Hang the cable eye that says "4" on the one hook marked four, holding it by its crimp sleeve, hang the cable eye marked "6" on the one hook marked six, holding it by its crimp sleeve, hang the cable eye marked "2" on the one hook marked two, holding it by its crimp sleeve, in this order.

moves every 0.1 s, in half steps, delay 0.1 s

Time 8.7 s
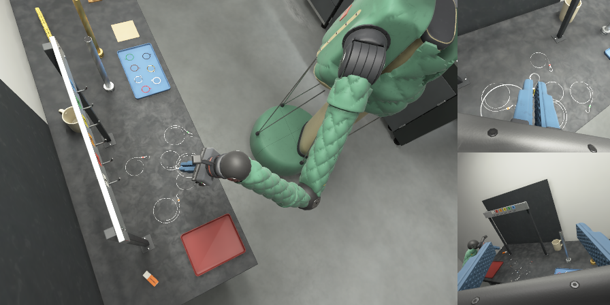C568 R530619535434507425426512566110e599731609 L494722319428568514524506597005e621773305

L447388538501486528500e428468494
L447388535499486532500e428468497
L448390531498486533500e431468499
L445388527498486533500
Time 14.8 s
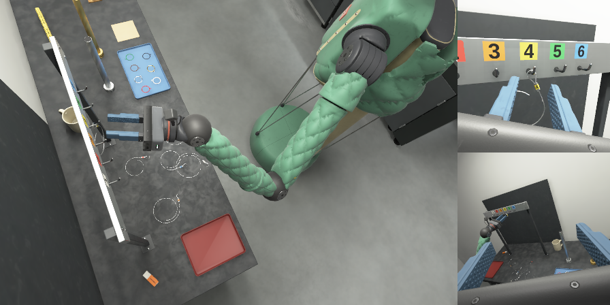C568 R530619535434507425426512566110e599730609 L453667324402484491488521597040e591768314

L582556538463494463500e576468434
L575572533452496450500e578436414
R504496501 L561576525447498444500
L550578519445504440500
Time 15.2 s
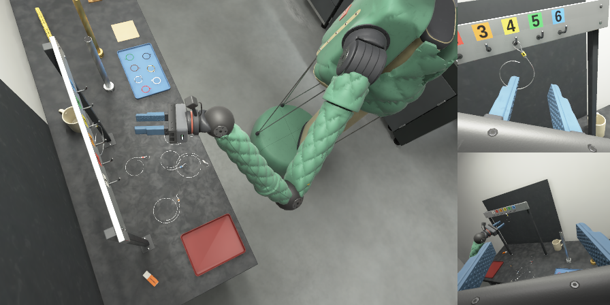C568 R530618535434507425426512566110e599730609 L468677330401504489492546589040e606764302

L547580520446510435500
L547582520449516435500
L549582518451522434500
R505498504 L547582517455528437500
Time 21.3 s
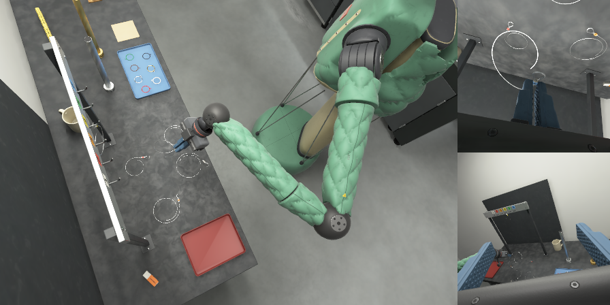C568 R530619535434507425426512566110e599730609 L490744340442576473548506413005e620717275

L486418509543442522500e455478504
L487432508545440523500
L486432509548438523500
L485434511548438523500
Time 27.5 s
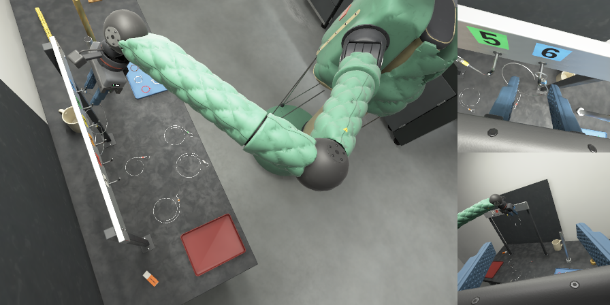C568 R530619535434507425426512566110e599730609 L438670346449582476458500591040e577639296

hold
hold
hold
hold
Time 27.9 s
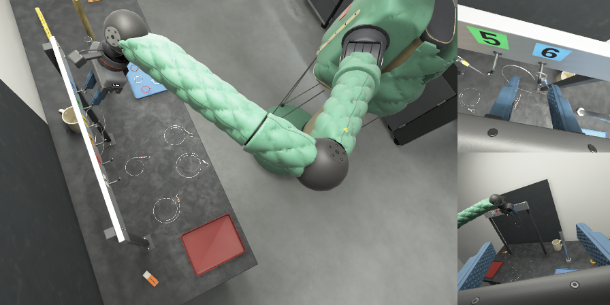C568 R530619535434507425426512566110e599730609 L438670346449582476458500591040e577639296

hold
hold
L506496502
L514496508
L528498513
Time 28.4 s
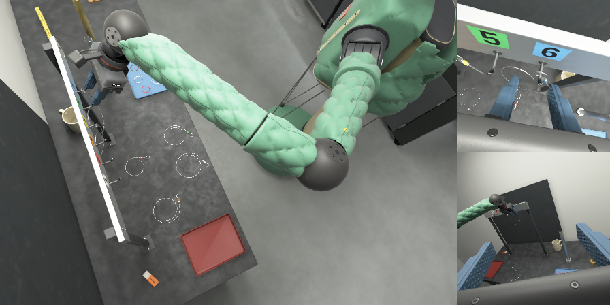C568 R530619535434507425426512566110e599730609 L439670346449582476458500591040e577639296

L543502519497504500500
L557508524494512498500e507520488
L564524527482532491500e511532481
L564540527469552488500
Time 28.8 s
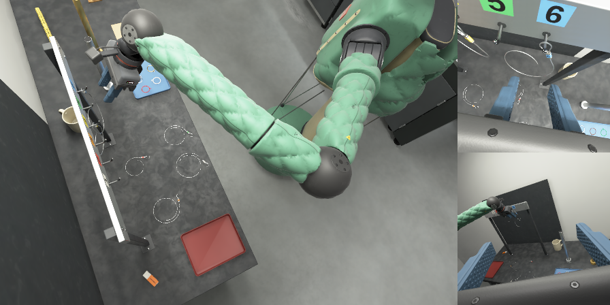C568 R530618535434507425426512566110e599730609 L449673350448582477468506594040e581645291

L553550522462562487500
L541552515458566486500
L530554510458566486500
L526554509458566486500
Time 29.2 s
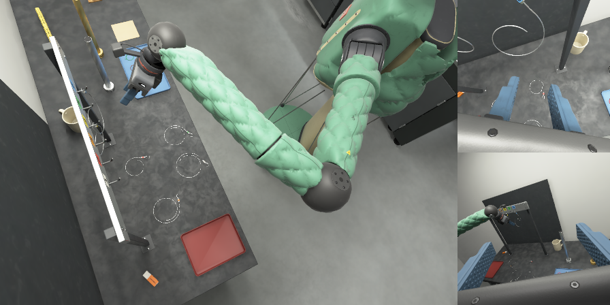C568 R530619535434507425426512566110e599730609 L457684353445580478513535593040e586655286

L522554507458566486500e507540488
L520558503457568488500
L519558501457566488500
L517558500457566488500
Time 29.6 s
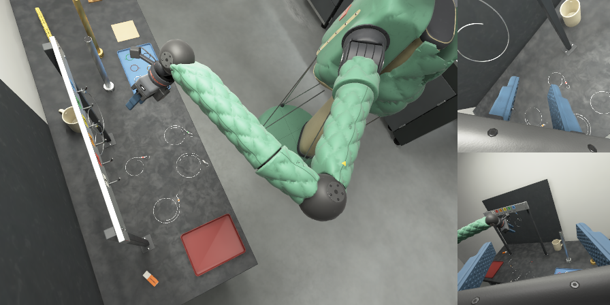C568 R530619535434507425426512566110e599730609 L461697354441579481555556562040e589667282

L517558500455564490500
L514560501453564490500
L513558499453564490500
L513558499453564490500
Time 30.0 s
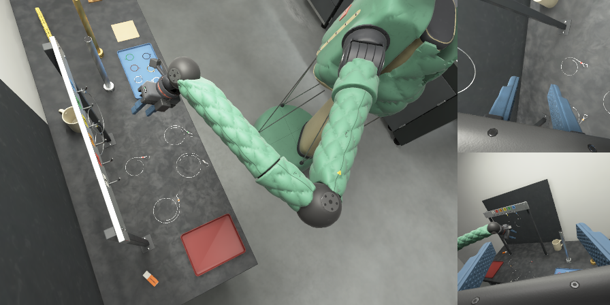C568 R530619535434507425426512566110e599730609 L463710354439577482576564511040e591679280

L513558499454564491500
L511558498454562491500
L511560498452564492500
L511560498450564491500e511516495
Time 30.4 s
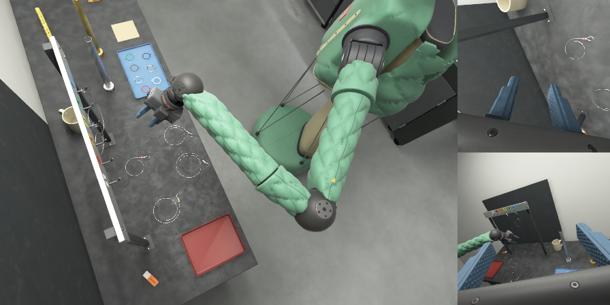C568 R530619535434507425426512566110e599730609 L464721354436576485574556463040e594690279

L511560498450564491500e511508495
L510560497452562492500
L508558499452562492500
L508562499452560492500
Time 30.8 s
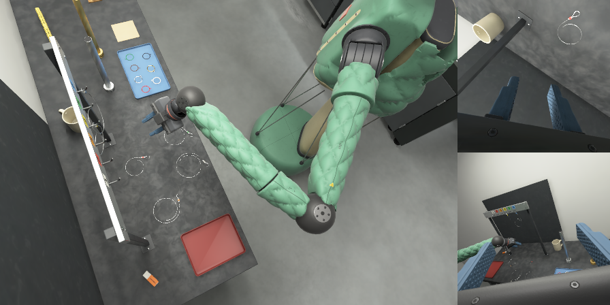C568 R530619535434507425426512566110e599730609 L466736353434574488545526414040e599700278

L510578497456556492500
L509594494463548493500
L508606493478530496500
L506610495e466434505
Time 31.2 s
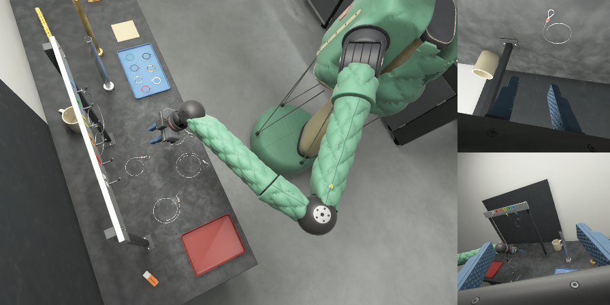C568 R530619535434507425426512566110e599730609 L466755352434575491514500401040e601702277

L504598495
L502584494
L500576493500500500500e402342539
L498574493e379332560
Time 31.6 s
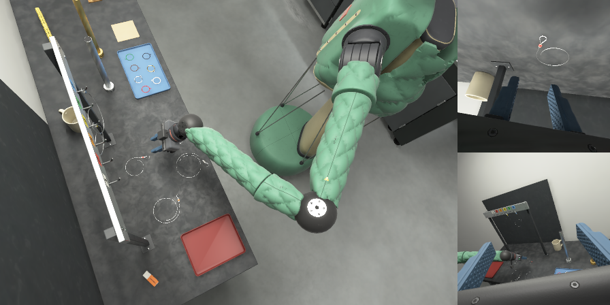C568 R530619535434507425426512566110e599730609 L466773351434574491514500401040e595692278

L497564498e384368566
L498556499e418438551
L498536499
R507496498 L501516498
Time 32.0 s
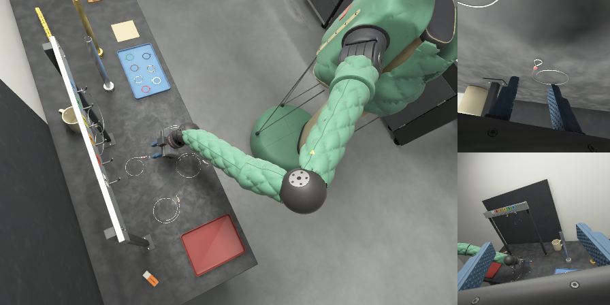C568 R529619536434507425426512566110e599730609 L464787350434574491514500401040e578669288

hold
R506496502
hold
L500494500500500500478
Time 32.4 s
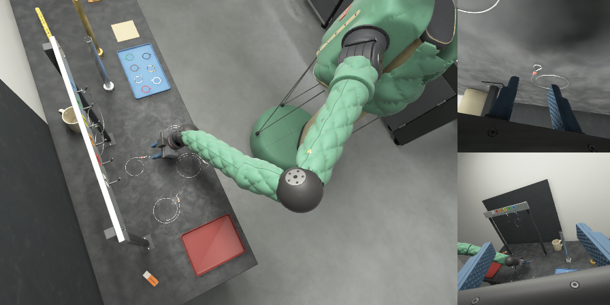C568 R530618535434507425426512566110e599730610 L464788350434574491514500401040e576669289

L490500497
L478508493500502500500
L467514491500504500500
L462516492500506500500
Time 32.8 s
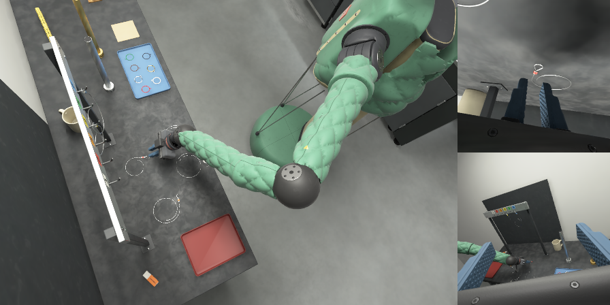C568 R530619535434507425426512566110e599730609 L459791349434575492512500401018e571667292

L464520491500506500500
L470522493499506502500
L479520495
L487516498
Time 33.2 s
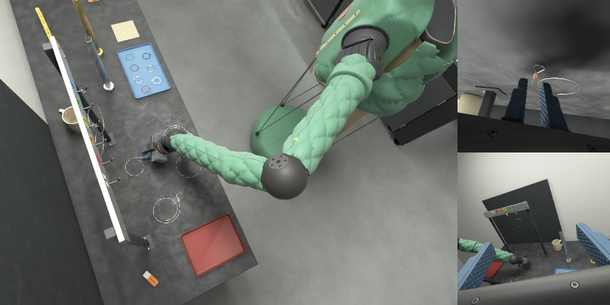C568 R530619535434507425426512566110e599730609 L452796348433574494509500400018e564667297

L497510498
L501506498
L503500500500500500500
L503496500
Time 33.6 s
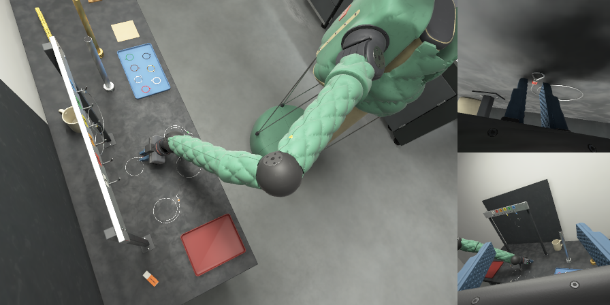C568 R530618535434507425426512566110e599730610 L451798348433574494509500400018e563668298

hold
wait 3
L501494498
hold
hold
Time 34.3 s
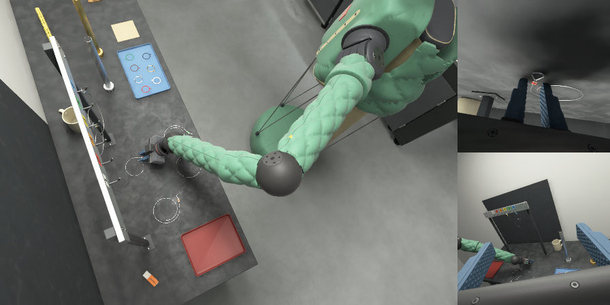C568 R530618535434507425426512566110e599730609 L451798348433574494509500400018e563668298

L503494500500500500482
hold
hold
hold
hold
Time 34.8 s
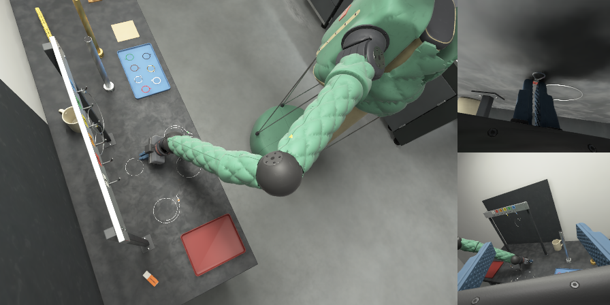C568 R530618535434507425426512566110e599730609 L451798347434574494509500400005e563668298

hold
L503482502
L503466502
L506444502
L512430501e515472493
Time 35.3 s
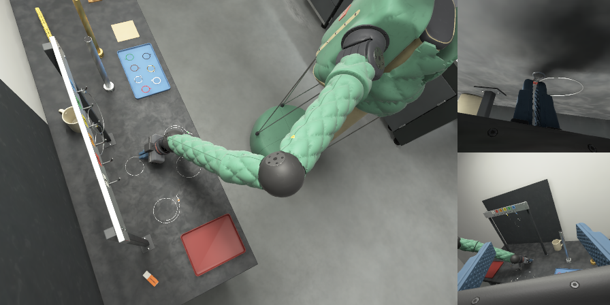C568 R530619535434507425426512566110e599730610 L452793348434575495508500400005e565665297

L515420503e526478485
L520420507e530480482
L522420507
L522422507
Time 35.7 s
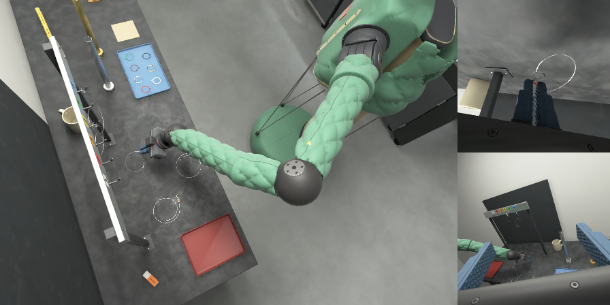C568 R530618535434507425426512566110e600730609 L455779349433574495508500400005e573663292

L525426506
L528430509e507438510
L532424506e494394532
L540414507e499378539
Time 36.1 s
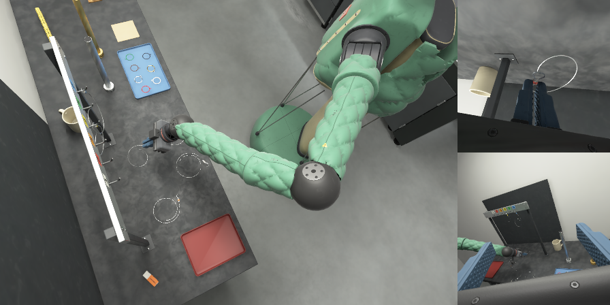C568 R530618535434507425426512566110e600730609 L460763351433574495508500400005e580650290

L546408509e514390532
L551404505507490500500e526400529
L552402501514480501500e539412521
L550406499528464503500e552448501
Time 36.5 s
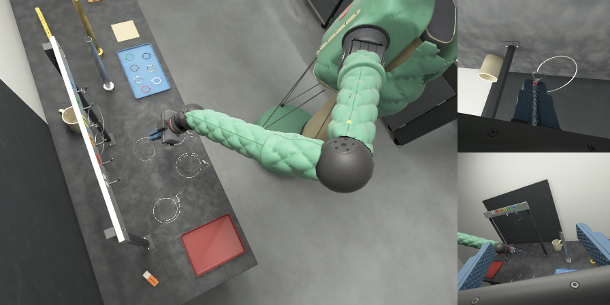C568 R530619535434507425426512566110e599730609 L470744351433574494515505401005e590627294

L544418498541448505500e554490480
L538426493548438506500
R502498501 L533430492550434507500
L532432491551434508500
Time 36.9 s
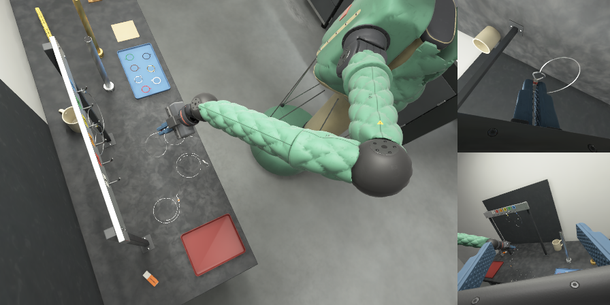C568 R530618535434507425426512566110e599730609 L477729349434575490552535422005e604625289

L530434490550434509500
L531430485550434509500e540516480
L529432484547434510500e535510483
L524432481549436511500
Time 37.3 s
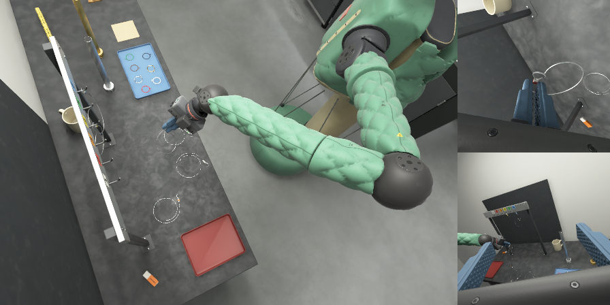C568 R530618535434507425426512566110e599730609 L483715346435575486575560470005e615627285

L522434477549436511500
L520432473549434511500
L519432471549434511500
L514434471548434513500
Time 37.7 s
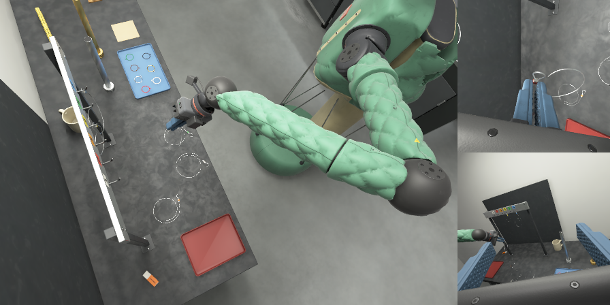C568 R530618535434507425426512566110e599730609 L487702341437576483570565528005e624629282

L511434468545434513500
L508432466547434514500
L506436465547434514500e505514494
L501436461547434514500e499514494
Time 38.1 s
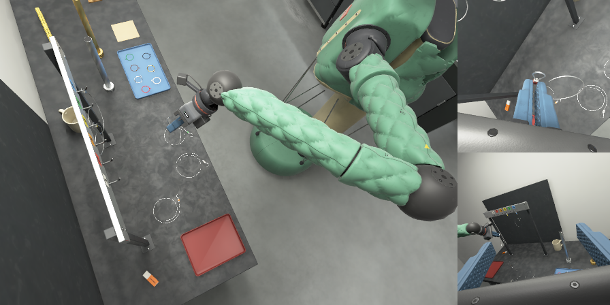C568 R530619535434507425426512566110e599730609 L488690334439576479540552575005e630631280

L498436462545432516500
L494438461545432516500
L491440458544432518500
L484438454544436518500
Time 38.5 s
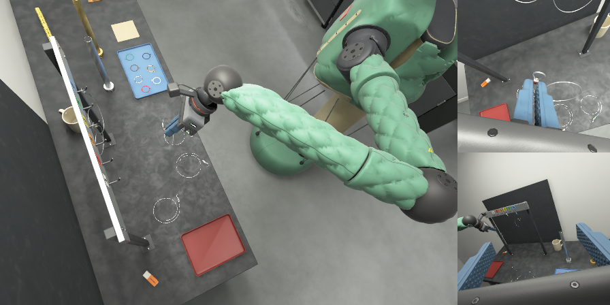C568 R530618535434507425426512566110e599730609 L486679326441577476499528596005e631632279

L476430445541436518500
L463426438531452512500
L450424433515474506500
L443434439506490502500
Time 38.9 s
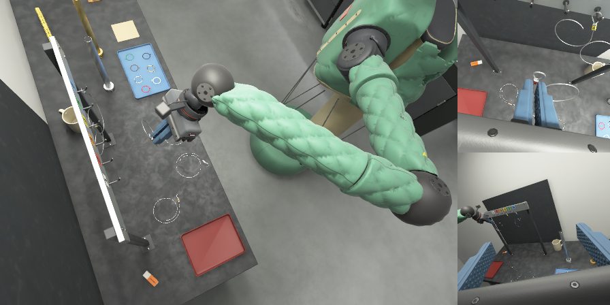C568 R530618535434507425426512566110e599730609 L478664313444578474459501591005e625636279

R503498502 L443446449
L452464464500500500500
L465474477
L481484489
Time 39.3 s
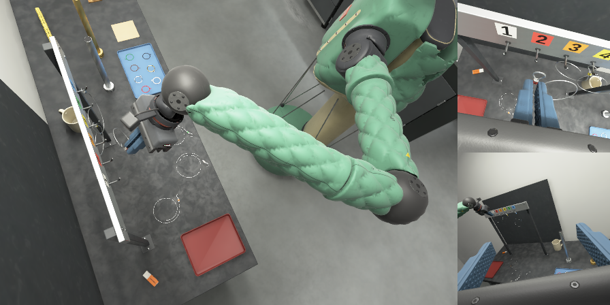C568 R529619535434507425426512566110e599730609 L467656304445579475458500591005e616638280

hold
hold
L506496502
hold
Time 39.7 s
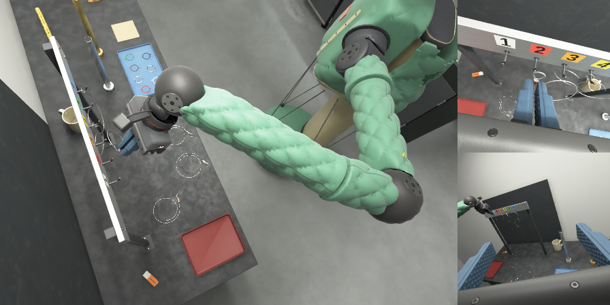C568 R530618535434507425426512566110e600730609 L466655304444579474458500591005e615638280

hold
L503498502
L505498504
hold
hold
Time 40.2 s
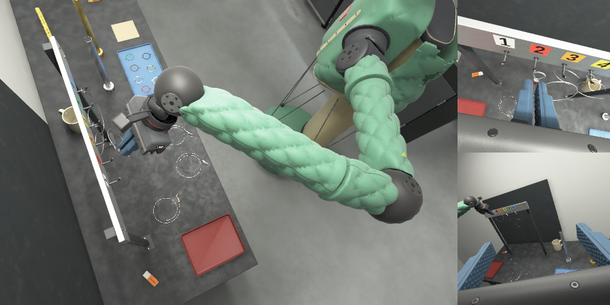C568 R530619535434507425426512566110e600730609 L466656304444579474458500591005e615639280

hold
hold
L503516500504500491500
L501534496509500482500
L496540495511500475500
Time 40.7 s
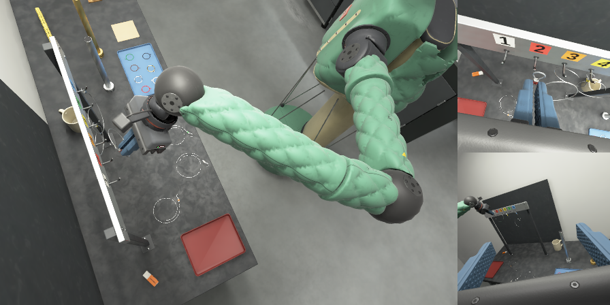C568 R530618535434507425426512566110e600730609 L466658304448582476458500591005e613639280

L495530496511500478500
L497522498508500486500
L498514496503500492500
L500510497
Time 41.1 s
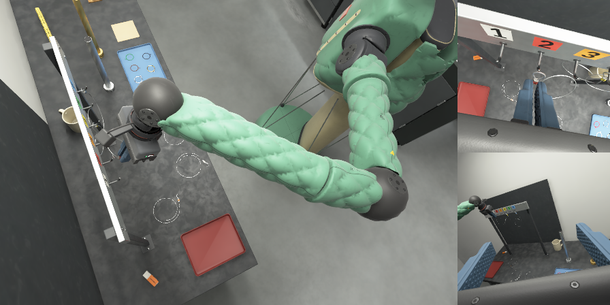C568 R529619535434507425426512566110e599730609 L464665303459589481458500591005e607640281

L498512499500500500500
L497510498499500504500
L494510495497500508500
L492508494495500511500
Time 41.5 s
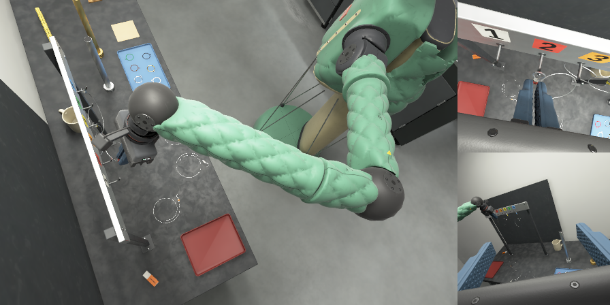C568 R530619535434507425426512566110e600730610 L462668302459589481458500591005e607642281

L494506495493500512500
L495502496493500512500
L498500499496500509500
L500498500498500506500
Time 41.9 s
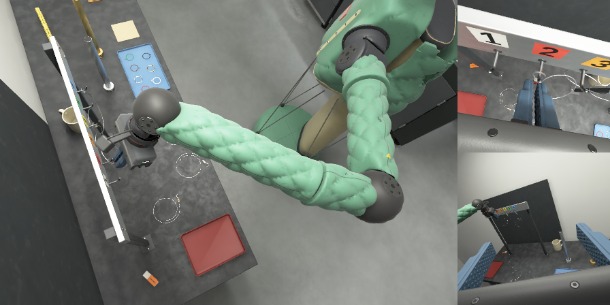C568 R530619535434507425426512566110e600730610 L460670301451584477458500591005e608643280

hold
hold
hold
hold
hold
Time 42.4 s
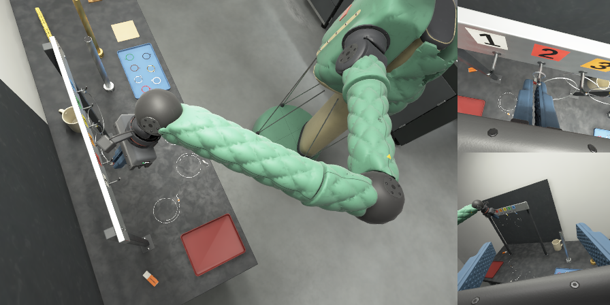C568 R530619535434507425426512566110e600730609 L459670300450584477458500591005e609643280

L506494502
hold
hold
L506496502
hold
L504496501500500500535
L504496501
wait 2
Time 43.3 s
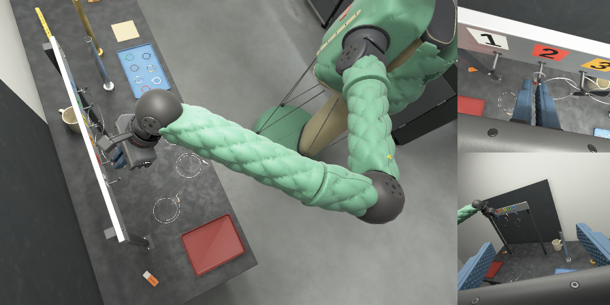C568 R530619535434507425426512566110e600730609 L460670300450584477458500591018e609643280

hold
hold
hold
hold
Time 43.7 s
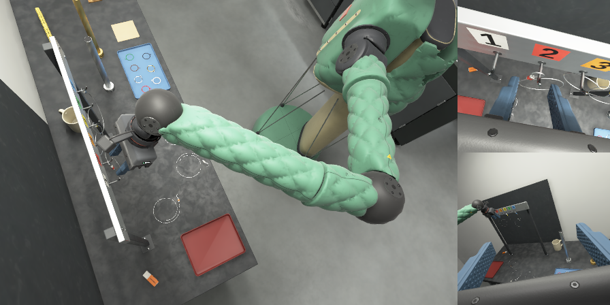C568 R530619535434507425426512566110e600730609 L460670300450584477458500591040e609643280

hold
hold
hold
L506496502
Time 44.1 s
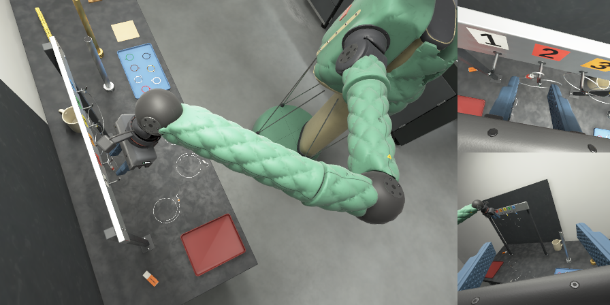C568 R530619535434507425426512566110e600730609 L460670300450584477458500591040e609643280

L514496505
L523494509
L535494516
L546490522
